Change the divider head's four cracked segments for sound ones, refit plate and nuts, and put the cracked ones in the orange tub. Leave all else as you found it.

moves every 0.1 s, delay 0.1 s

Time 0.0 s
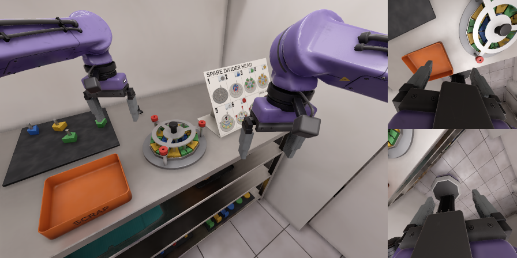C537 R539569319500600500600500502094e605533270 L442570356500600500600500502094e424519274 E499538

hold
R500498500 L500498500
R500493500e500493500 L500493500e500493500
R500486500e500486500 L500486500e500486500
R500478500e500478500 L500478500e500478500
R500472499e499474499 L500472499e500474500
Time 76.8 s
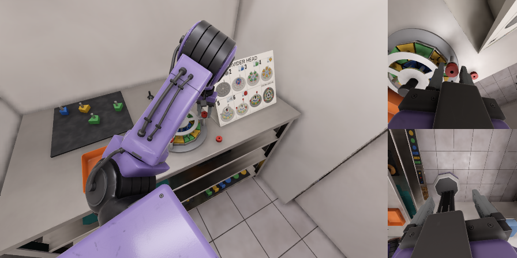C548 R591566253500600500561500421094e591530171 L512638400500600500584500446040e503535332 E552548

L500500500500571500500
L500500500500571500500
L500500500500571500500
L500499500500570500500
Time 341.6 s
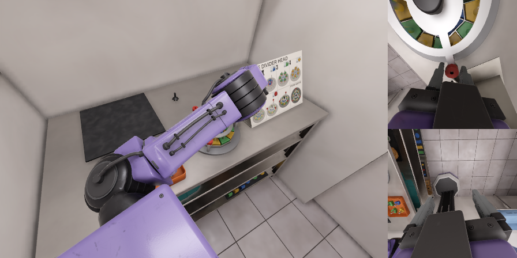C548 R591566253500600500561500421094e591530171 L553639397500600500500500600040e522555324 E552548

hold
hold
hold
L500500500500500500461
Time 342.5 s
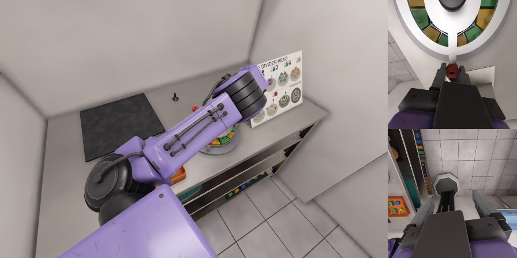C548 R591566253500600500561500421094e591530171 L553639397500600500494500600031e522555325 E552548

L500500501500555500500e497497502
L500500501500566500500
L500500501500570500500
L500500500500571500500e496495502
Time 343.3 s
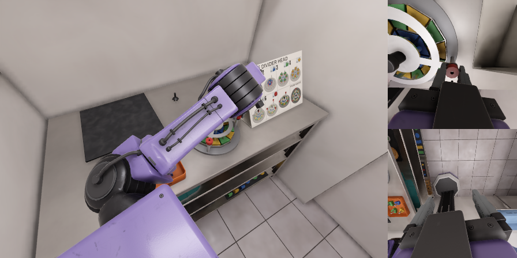C548 R591566253500600500561500421094e591530171 L553639397500600500599500511031e519552327 E552548

L499500500500571500500
L499500500500571500500
L499500500500571500500
L499500500500571500500e494496507
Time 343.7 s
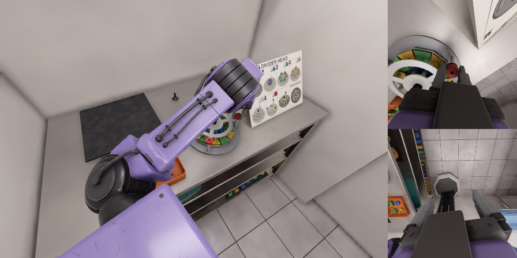C548 R591566253500600500561500421094e591530171 L553639397500600500576500435031e517550329 E552548

L499500500500571500500
L499500500500571500500
L499500500500571500500
L499500501500571500500
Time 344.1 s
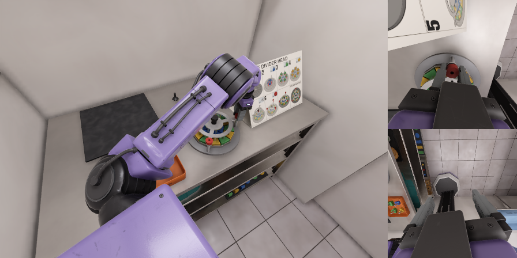C548 R591566253500600500561500421094e591530171 L553639397500600500503500400031e514549331 E552548

L499500501500571500500e491497508
L499500501500571500500
L499500501500571500500
L499500501500571500500
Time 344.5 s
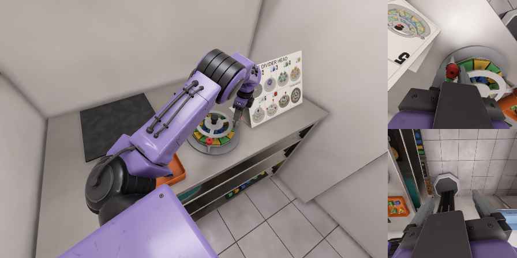C548 R591566253500600500561500421094e591530171 L553639397500600500436500423031e512548333 E552548

L499500501500558500500
L499500501500536500500
L499500501500516500500
hold
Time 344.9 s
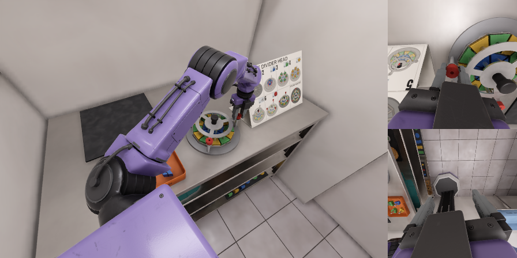C548 R591566253500600500561500421094e591530171 L553639397500600500403500474031e508547336 E552548

hold
hold
L499500501500499500510
L499500501500499500508
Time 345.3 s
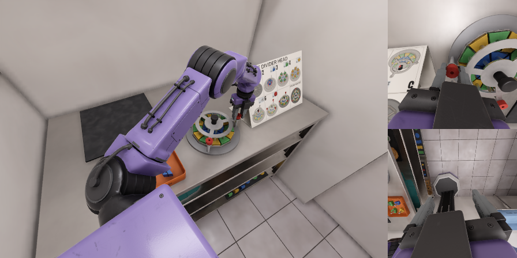C548 R591566253500600500561500421094e591530171 L553639397500600500403500476041e508547336 E552548

L500500500500496500500
L500500500500477500500
L501500499500455500500e510502491
L500500499500438500500
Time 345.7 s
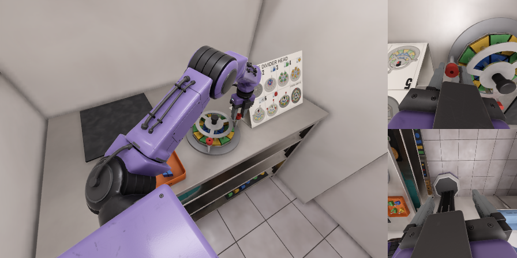C548 R591566253500600500561500421094e591530171 L553640397500600500411500455039e509547335 E552548

L500500500500431500500
L500499500500429500500
L500499500500429500500
L500500500500429500500e512505491
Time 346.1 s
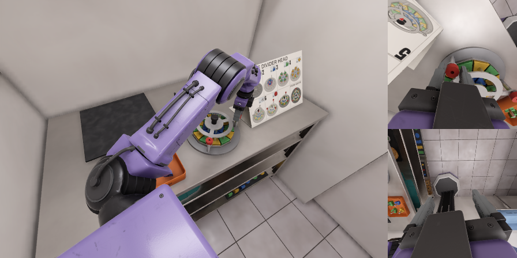C548 R591566253500600500561500421094e591530171 L553639397500600500471500404039e513548332 E552548

L500500500500429500500
L500500500500430500500
L500500500500430500500
L500500500500429500500
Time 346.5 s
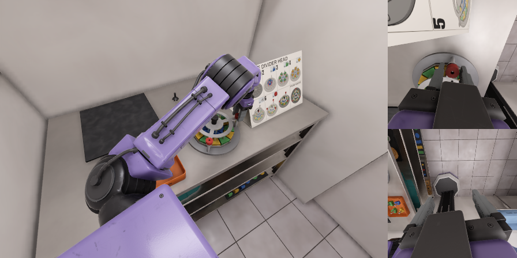C548 R591566253500600500561500421094e591530171 L553639397500600500550500413039e516550329 E552548

L500500500500429500500e509507493
L500500500500429500500
L500500500500429500500
L500500500500429499500
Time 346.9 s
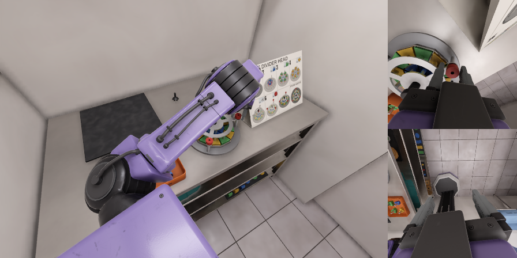C548 R591566253500600500561500421094e591530171 L553639397499600500598501478039e519552327 E552548

L500500500500429499500
L499500500500429499500e506504494
L500500500500429500500
L500500500500429500500
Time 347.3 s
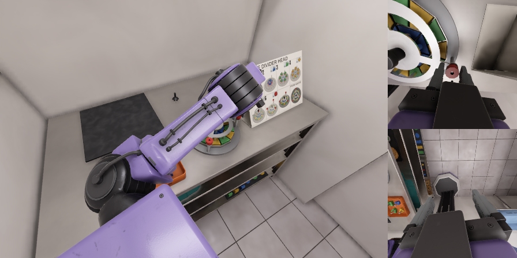C548 R591566253500600500561500421094e591530171 L553639397500600500582500557039e521553326 E552548

L501500500500429500500
L500500500500429500500e505505496
L500499500500433500500
L500499500500452500500
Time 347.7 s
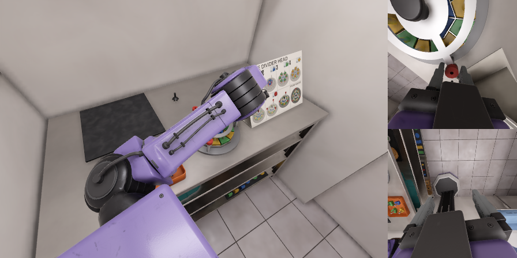C548 R591566253500600500561500421094e591530171 L553640397500600500515500599039e522555325 E552548

L500500500
hold
hold
hold
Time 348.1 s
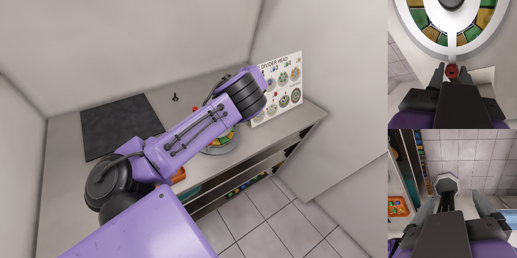C548 R591567253500600500561500421094e591530171 L553640397500600500492500600039e522555324 E552548

L500500500500500500461
hold
hold
hold
L500500501500504500500
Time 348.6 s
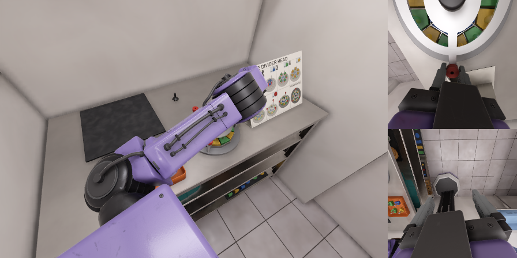C548 R591567253500600500561500421094e591530171 L553640397500600500492500600031e522556325 E552548

L500500501500523500500
L500500501500545500500e498499502
L500500501500562500500
L500500501500569500500
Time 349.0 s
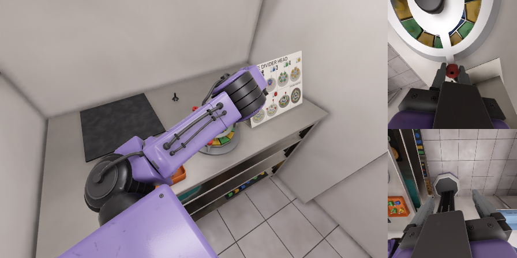C548 R591566253500600500561500421094e591530171 L553640397500600500532500595031e522555325 E552548

L500500501500571500500e496496503
L500500501500571500500
L500500501500571500500
L499500501500571500500
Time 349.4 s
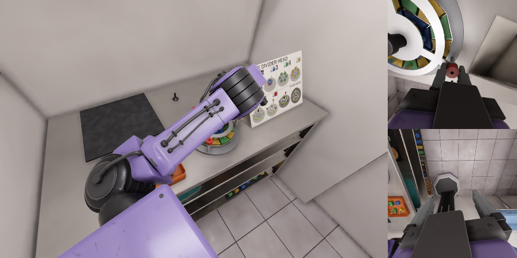C548 R591566253500600500561500421094e591530171 L553640397500600500591500541031e520553326 E552548

L499500501500571500500e495495504
L499500500500571500500
L499500500500571500500
L499500500500571500500
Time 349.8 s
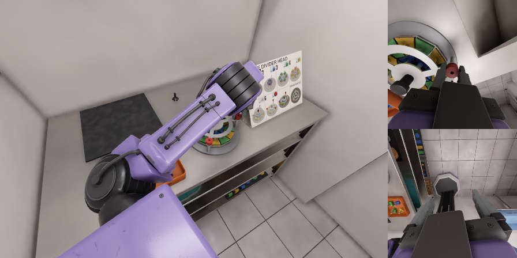C548 R591567253500600500561500421094e591530171 L553640397500600500596500471031e519552327 E552548

L499500500500571500500e493496506
L499500501500571500500
L499500501500571500500
L499500501500571500500
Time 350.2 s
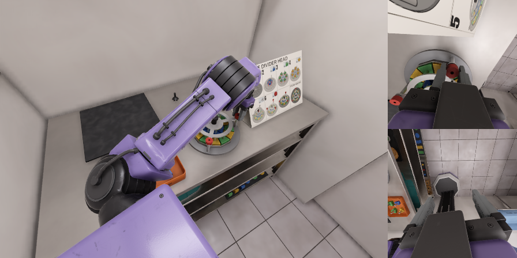C548 R591566253500600500561500421094e591530171 L553639397500600500534500406031e516550330 E552548

L499500501500571500500e492496507
L499500501500571500500
L499500501500571500500
L499500501500571500500
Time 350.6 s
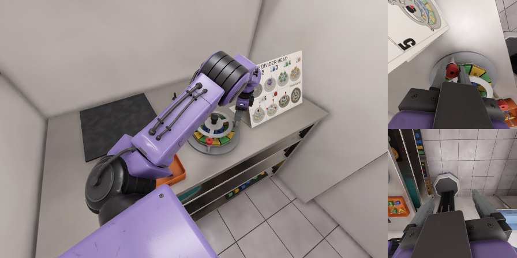C548 R591566253500600500561500421094e591530171 L553640397500600500454500411031e513549333 E552548

L499500501500571500500
L499500501500567500500e490498508
L499500501500548500500
hold
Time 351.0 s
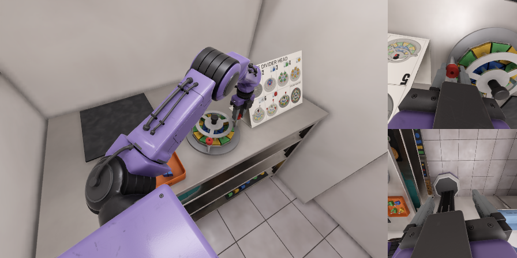C548 R591566253500600500561500421094e591530171 L553640397500600500405500468031e509548336 E552548

L499500501500509500500
hold
hold
hold
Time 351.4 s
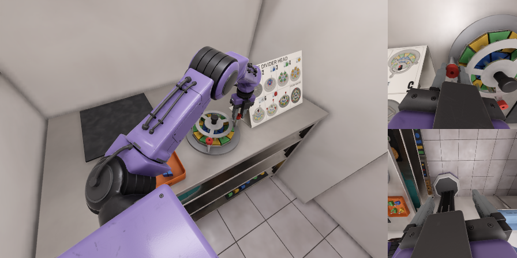C548 R591566253500600500561500421094e591530171 L553640397500600500403500476031e509548336 E552548

L499500501500499500510
L499500501500499500509
hold
hold
L500500499500487500500
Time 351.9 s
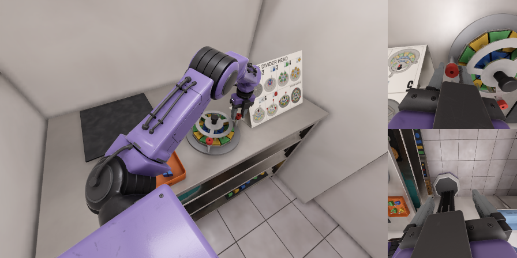C548 R591566253500600500561500421094e591530171 L553640397500600500403500475040e509548336 E552548

L501499499500466500500
L500500499500445500500
L501500500500434500500
L500500500500430500500
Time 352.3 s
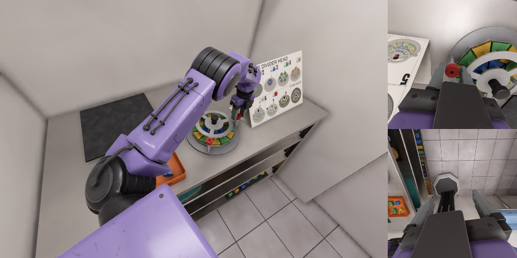C548 R591566253500600500561500421094e591530171 L553640397500600500421500439040e511548334 E552548

L500500500500429500500e513505490
L499500500500429500500
L500500500500429500500
L500499500500430500500
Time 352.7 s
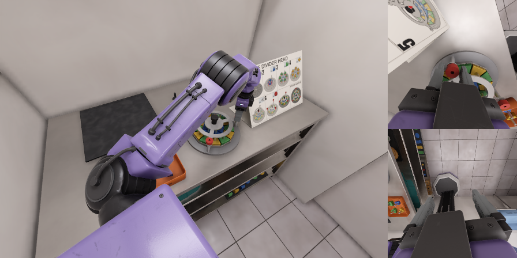C548 R591566253500600500561500421094e591530171 L553640397500600500491500400040e515549331 E552548

L500499500500429500500
L500500500500429500500e509506493
L500500500499429500500
L500500500500429500500
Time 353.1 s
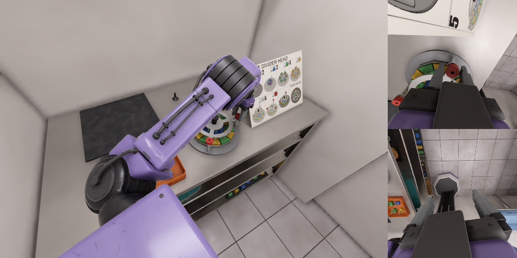C548 R591566253500600500561500421094e591530171 L553639397500600500567500426040e518551328 E552548

L500500500500429500500
L500500500500429500500e508506494
L500500500500429500500
L500500500500430500500
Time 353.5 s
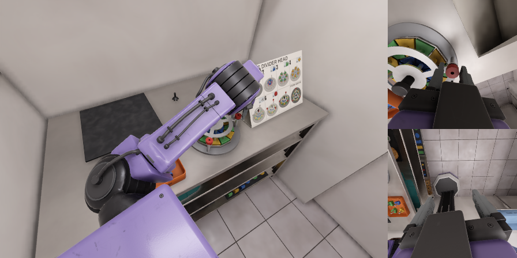C548 R591566253500600500561500421094e591530171 L553639397500600500599500489040e519552327 E552548

L500500500500430500500
L500500500500429499500e505504494
L500500500500429500500
L500500499500429500500
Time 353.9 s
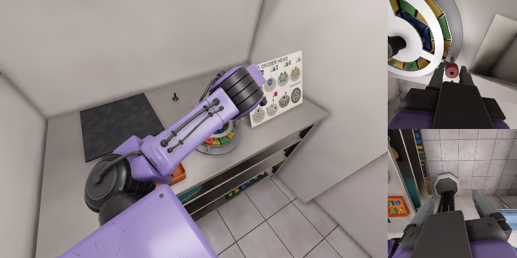C548 R591566253500600500561500421094e591530171 L553640397500600500569500572040e521554325 E552548

L500500500500429500500
L500500500500441500500
L499500500500463500500
L500500500
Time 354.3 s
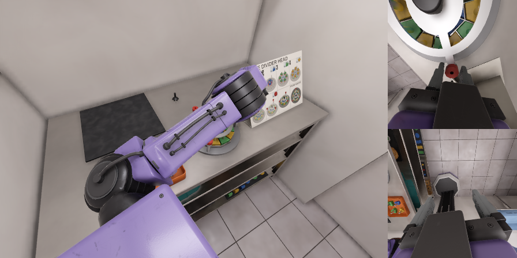C548 R591566253500600500561500421094e591530171 L553640397500600500506500600040e522555325 E552548

hold
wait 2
L500500500500500500461
hold
hold
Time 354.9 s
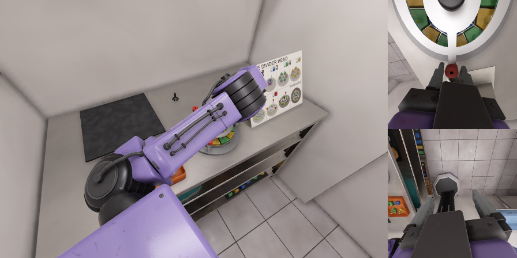C548 R591566253500600500561500421094e591530171 L553640397500600500492500600040e522555325 E552548

hold
hold
hold
L500500501501512500500e502501498
L500500501501534500500
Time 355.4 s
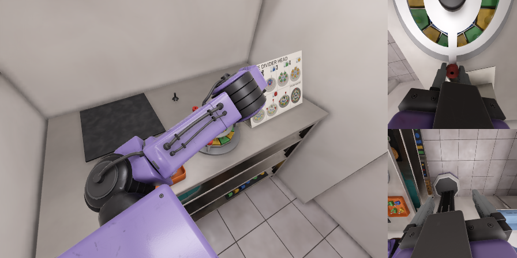C548 R591566253500600500561500421094e591530171 L553640397500600499492501600030e522555325 E552548

L500500501500554500500
L500500501500565500500e497497501
L500500501500569500500
L500500501500569500500
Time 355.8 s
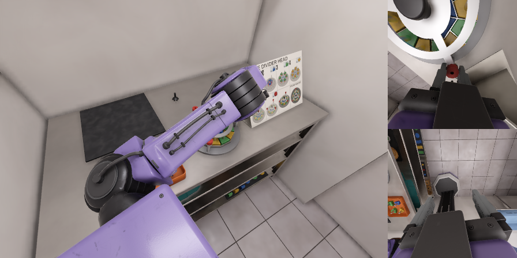C548 R591566253500600500561500421094e591530171 L553640397500600500549501587030e522555326 E552548

L500500500500570499500
L500500500500569499500e496495503
L500500500500570499500
L500500500500570500500
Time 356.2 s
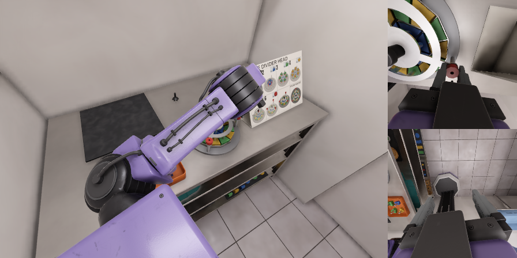C548 R591566253500600500561500421094e591530171 L553640397499600500597501525030e520553326 E552548

L500500500500570500500
L499500500500569500500
L499500500500568500500e494495505
L499500500500565500500
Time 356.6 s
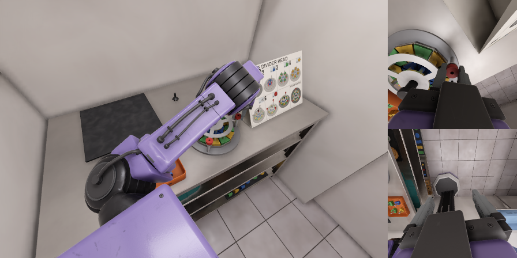C548 R591566253500600500561500421094e591530171 L553640397500600500585501447030e518551328 E552548

L499500500500559500500
L499500500500550500500
L499500500500540500500
L499500500500531500500e498499502
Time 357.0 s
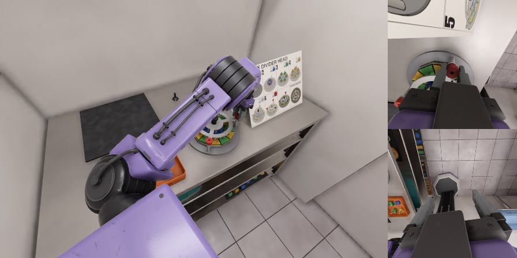C548 R591566253500600500561500421094e591530171 L553640397500600500535500406030e516550330 E552548

L499500501500521500500
L499500501500512500500
hold
hold
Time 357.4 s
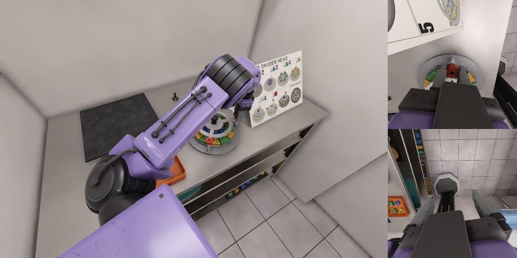C548 R591566253500600500561500421094e591530171 L553640397500600500513500401030e515550330 E552548

hold
L500500500500500500500
hold
hold
hold
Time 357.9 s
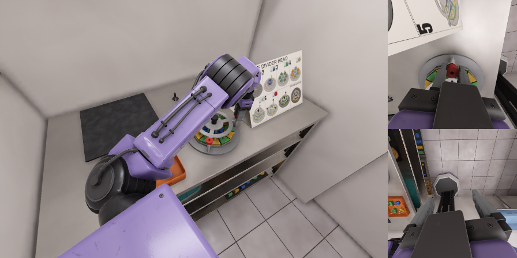C548 R591566253500600500561500421094e591530171 L553640397500600500512500401030e515550330 E552548

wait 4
L500500500500500500515
hold
hold
hold
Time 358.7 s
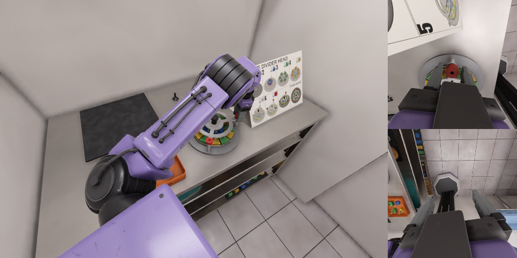C548 R591566253500600500561500421094e591530171 L553640397500600500512500401045e516550330 E552548

L499492500500501500500
L498483499500501500507
L495469495
L491458489500500500512
L486450482
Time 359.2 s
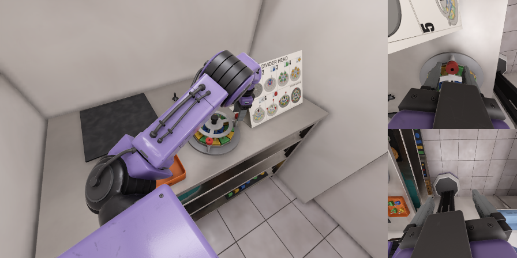C548 R591566253500600500561500421094e591530171 L552634396500600500511500401063e514544328 E552548

L481447476500500500512
L479448473e486457467
L478452473500500501505e486462467
L482462478499500501500e488472473
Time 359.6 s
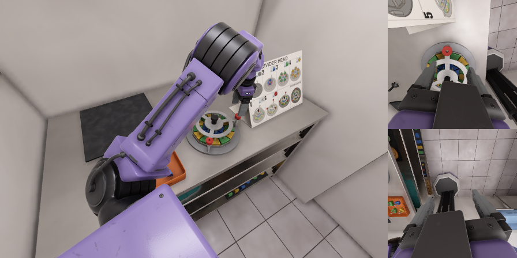C548 R591566253500600500561500421094e591530171 L546616388501600501511501401081e509529317 E552548

L487473484
L493485491
hold
L499498499
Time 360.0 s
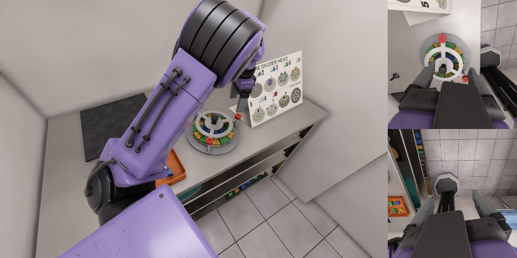C548 R591566253500600500561500421094e591530171 L542608383500600500512500401081e507524313 E552548

hold
hold
hold
hold
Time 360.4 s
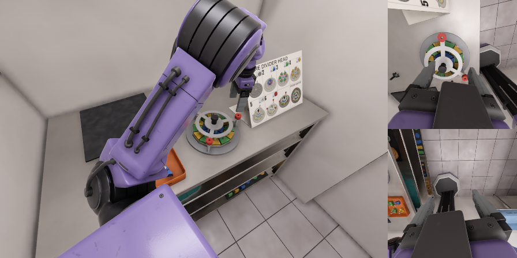C548 R591566253500600500561500421094e591530171 L542607383500600500511500401081e506524313 E552548

hold
hold
hold
hold
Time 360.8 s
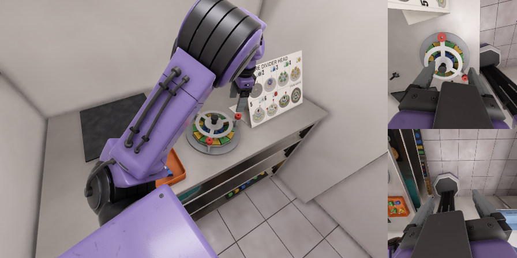C548 R591566253500600500561500421094e591530171 L542607383500600500511500401081e506524313 E552548

done
